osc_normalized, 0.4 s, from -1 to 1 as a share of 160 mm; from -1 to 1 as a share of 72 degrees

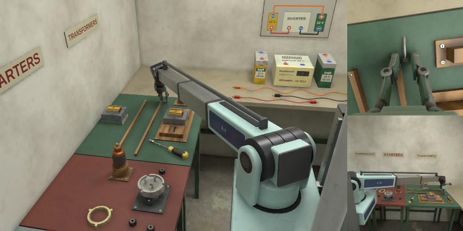R 574 -917 29, -3 -34 -94, -100 9 0, 22. Base. Camera 167 666 890, 19 -84 -51, -98 -20 -3

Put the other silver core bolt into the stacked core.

[0.003, -0.010, -0.026, 0.000, 0.000, 0.000, 0.54, 0.000, 0.000, 0.000]
